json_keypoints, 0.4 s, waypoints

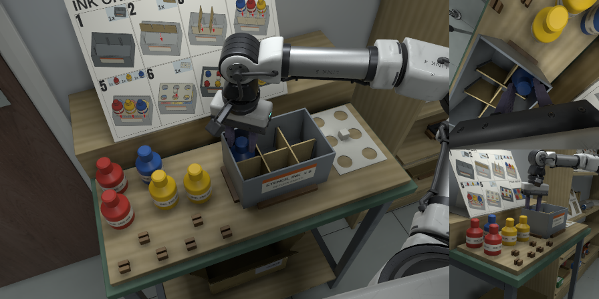R 665 101 115, 0 0 -100, 54 84 0, 37. Camera 199 205 716, 60 -9 -79, -20 -98 -5
{"arm": {"points": [664.0, 101.3, 235.3, 649.2, 77.1, 115.2, 679.9, 125.3, 115.3]}}

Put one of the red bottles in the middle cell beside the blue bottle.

{"arm": {"points": [664.9, 125.4, 293.7, 649.2, 100.4, 173.5, 681.3, 151.2, 173.8]}}
